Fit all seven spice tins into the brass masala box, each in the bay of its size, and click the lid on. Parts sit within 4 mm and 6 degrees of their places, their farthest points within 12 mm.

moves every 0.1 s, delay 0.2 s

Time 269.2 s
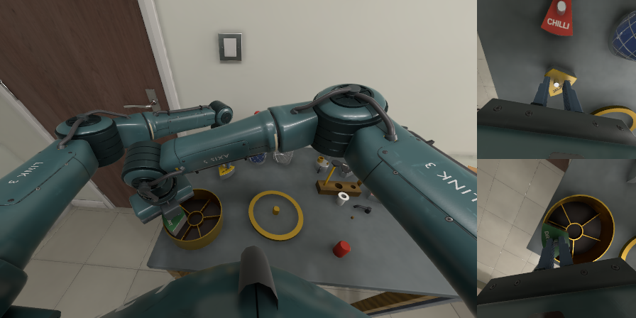C542 R453603300487598516579500562010e534532299 L483615359500600500597500477026e427549310

R499516499
R500513500
R500511500
R500511500
R500509500
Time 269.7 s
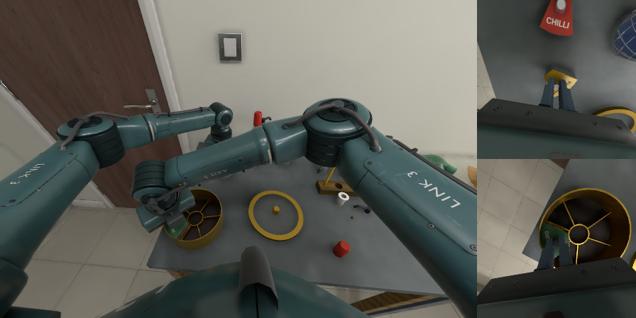C542 R452612300487598516579500562010e532537299 L483616359500600500597500477010e427549310

R500507500
R500504500
hold
hold
R500501500500500500515
hold
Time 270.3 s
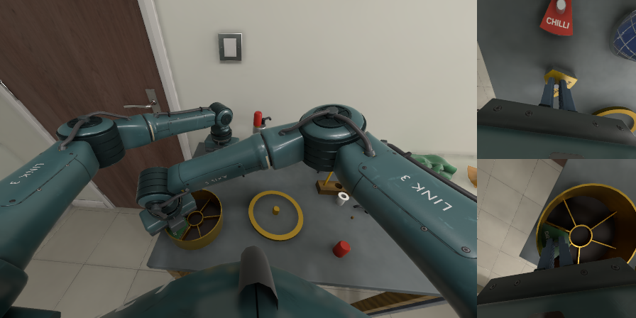C542 R452615300487598516579500562010e532539299 L483616359500600500597500477010e427549310

hold
hold
R500499499
R500495499500501500500
R502487501501503500500
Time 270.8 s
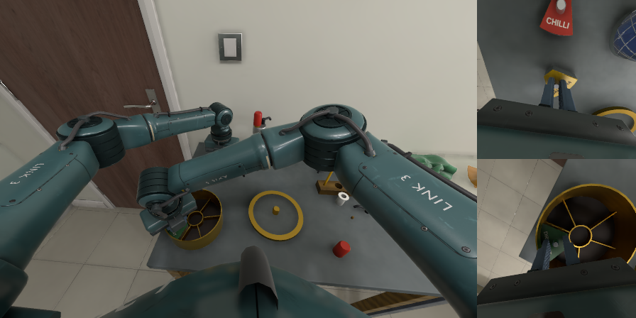C542 R452615300487598516579500562025e532539299 L483616359500600500597500477010e427549310

R506479502501506501500
R516476505501508501500 L500498500500499500500
R529478510501509501500 L500496500500498500500
R539482514501509501500 L500491500500494500500
R544488516501509500500e540483503 L499486500500487500500
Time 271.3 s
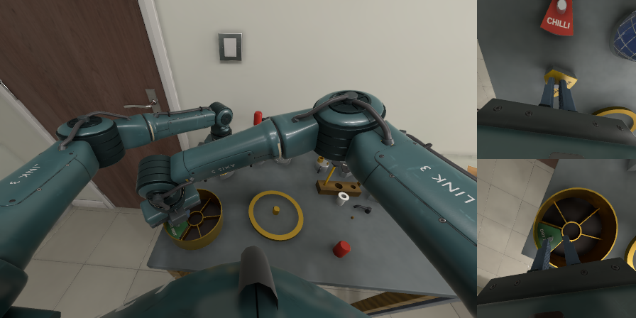C542 R457607301488597519584500554025e536534300 L483616359500600500597500478010e427549310

R546493517501509500500e542487501 L497480499500482500500
R546496518501509500500 L494475497500481500500
R546497520501509500500 L488473495500482500500
R545497521501509500500 L481475492500482500500
R545498522501509500500 L475481488499481500500e471487493
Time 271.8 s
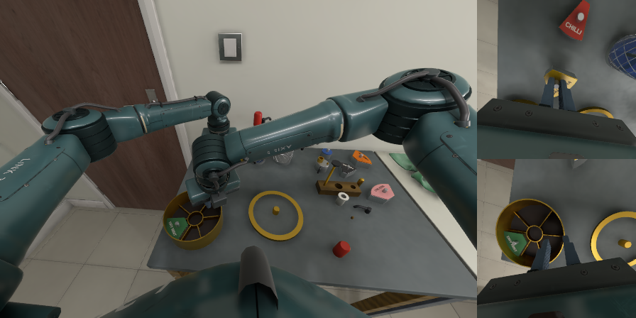C542 R481602310490597523592500539025e557528301 L481606358500600500600500504010e425545310

R544499524501509500500 L472486484499481500500
R543499525502509500500 L475491479500481500500
R543499526502508500500 L482495475500482500500
R542499527501508500500 L492497471499482500500
R542499528501509500500 L501498467499481500500
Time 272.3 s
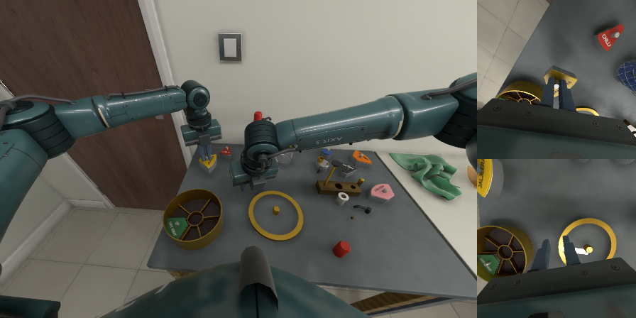C542 R505601323494596526597500524025e579527297 L468598349500600500592499538010e409540305

R541500528501509500500 L507499464500481501500
R541500528502509500500 L511500463500481500500
R541500529502509500500 L512500464499481500500e497496498
R541500529501509500500 L510500466499481500500
R541500529501509500500e513499491 L508500470500481500500
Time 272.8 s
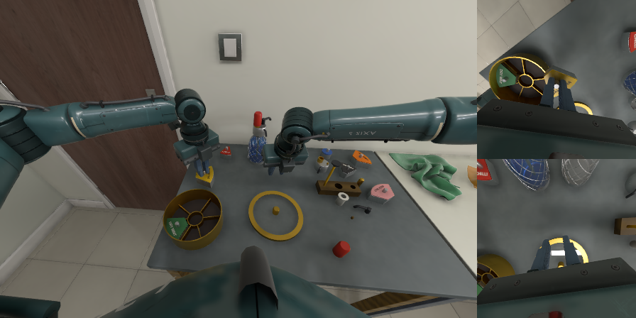C542 R527601338498596529600500508025e593528290 L470597331500600500574500568010e401540301

R541500529502509500500e511499492 L505501474500481500500
R541499529502509500500e510502493 L503502479500481500500
R541500528501509500500 L502503484499481500500
R540500529501509500500 L502504489499484500500
R540500529502509500500 L501503493500488500500
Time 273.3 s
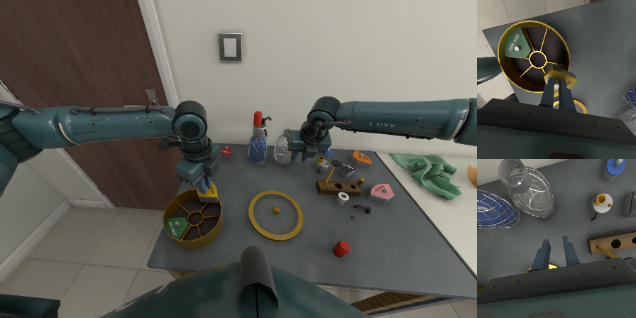C542 R550601354503595531600500491025e600529286 L474598317500600500546500589010e400539300

R541501528502509500500 L500502497500493500500
R542501528502509499500 L500501499500496500500
R541501528501509499500 L500501500
R540502527501508500500
R538504526502508500500
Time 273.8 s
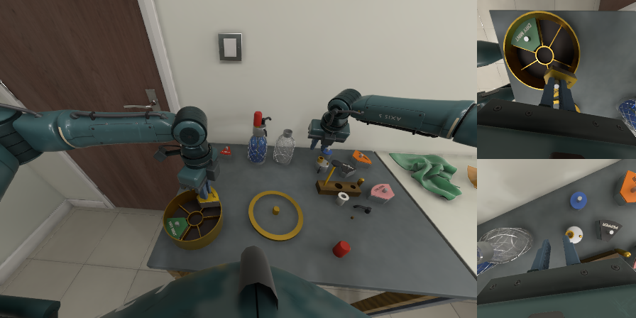C542 R572601370509594533597500474025e601532285 L474599314500600500531500595010e400540300

R535506523502509499500
R529506519502509499500
R522507514502509499500
R514508510501508499500
R507507506501506499500
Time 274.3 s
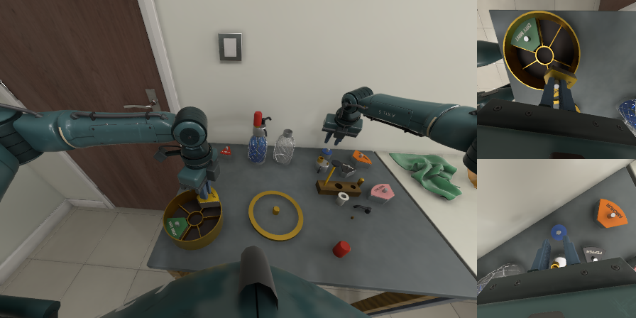C542 R590604382514593533591500459025e596538290 L474599314500600500531500595010e400540300

R503505502
R501503500501502500500
R501501500500501500500
hold
hold
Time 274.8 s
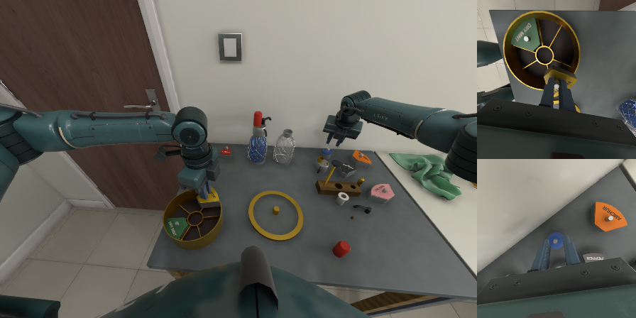C542 R593607384518593533588500452025e592541292 L474599314500600500531500595010e400540300

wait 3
R497505501 L500502499
R495512502 L499505499
R495518502 L500511500
R497519501 L501517500
R499516501 L501520500
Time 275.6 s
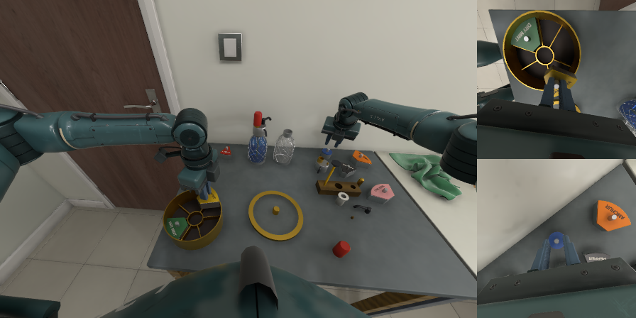C542 R592609384518593533588500452025e591542293 L474600314500600500531500595010e400540300

R500512500500500500475 L501519501
R500506500 L501516501
R500502500 L501513501
L500512500
L500511500
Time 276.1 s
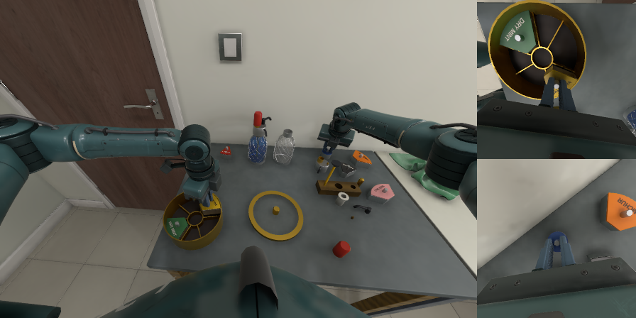C542 R592617384518593533588500452011e589546294 L474609314500600500531500595010e401545301

L500509500
L500508500
hold
L500501500
hold
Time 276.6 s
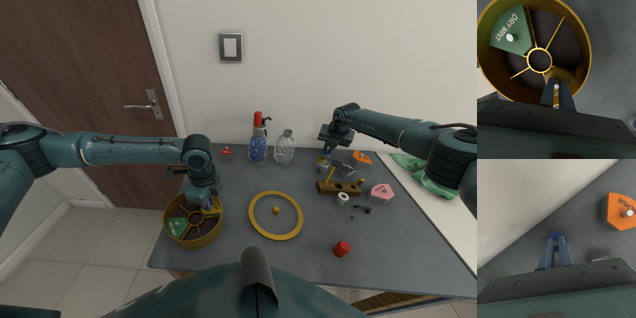C542 R592617384518593533588500452010e589546294 L474615314500600500531500595010e401548301

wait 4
R500501501
hold
hold
hold
R499496500 L500501500500500500516
R499491500500499500500
R498481499500497500500 L500497500500499499500
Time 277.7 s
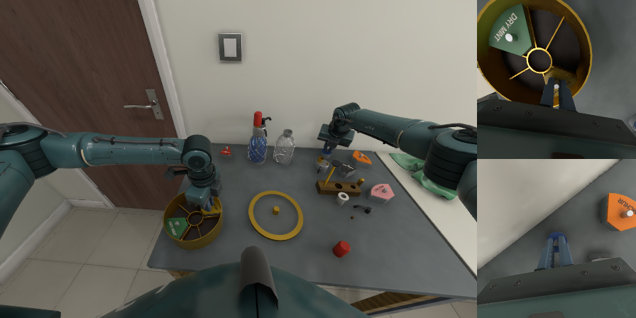C542 R592617385518593533588500452010e588546294 L474615314500600500531500595010e401548301

R495472496500494500500 L500491500500497499500
R487465491500493500500 L500484503500493497500e496491498
R479464486500494500500 L501481508499489496500
R470470480500494500500 L501482519499487495500
R464479475500494500500e514478488 L501487530499487495500
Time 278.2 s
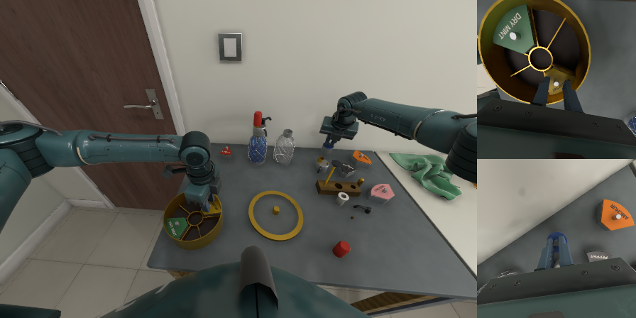C542 R589606383516593534591500459010e594539291 L474612315502600500526500597026e400547300

R460487473500494500500 L501492540499487494500
R458492472500494500500 L501495545500487494500
R458495471499494500500 L499497548500487495500
R459497471499493500500 L498498548500487495500e509500505
R458498471500493500500 L498499548501487495500e513500507
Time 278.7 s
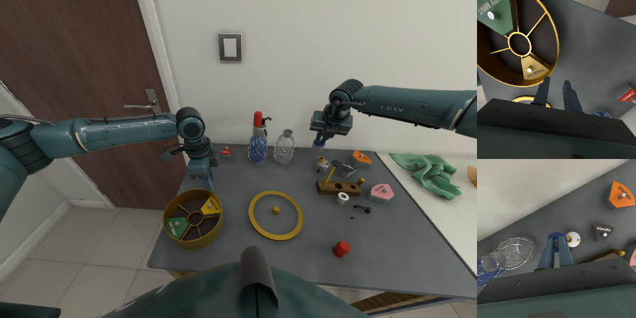C542 R569595370512592536595500469010e600529286 L475606332512599500502500600026e400546300

R458498471500494500500 L499500548502487495500e514502507
R459498470500494501500 L502501548502487495500e518504508
R459499470500493501500 L504501548502487495500e524506510
R459499470500493500500 L509500547502486495500e529503511
R459500471499494500500 L512501545502486495500
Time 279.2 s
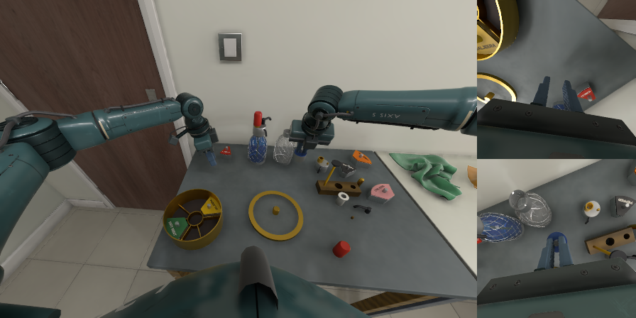C542 R547593354507593537598500481010e600525285 L475605358521598504478500598026e408546304

R459501471499494500500 L514501539503487495500
R459500471500494500500 L515501533503487495500
R457500471500494500500 L514502526503487495500
R457500473500494500500e473493512 L512503520503487496500
R457500474500493500500 L508504513503490497500
